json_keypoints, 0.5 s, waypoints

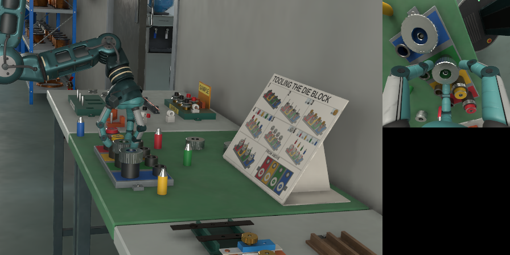R 325 -46 884, 0 -1 -100, -51 86 -1, 60, tips 0 -38 152, 33 19 152, -33 19 152. Base. Camera -14 -1561 1296, 32 92 -23, 95 -31 6
{"arm": {"points": [324.5, -44.5, 1004.0, 344.9, -79.9, 884.4, 304.5, -11.2, 883.7], "thumb": [0.0, -38.2, 152.0], "index": [33.1, 19.1, 152.1], "middle": [-33.0, 19.1, 152.4]}, "base": [0.0, 0.0, 0.000]}

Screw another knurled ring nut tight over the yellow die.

{"arm": {"points": [374.0, -6.4, 1033.8, 399.1, -38.9, 913.8, 347.7, 24.8, 913.8], "thumb": [0.0, -39.1, 152.0], "index": [33.3, 19.6, 152.1], "middle": [-34.2, 20.2, 152.4]}, "base": [-0.1, 0.0, 0.000]}
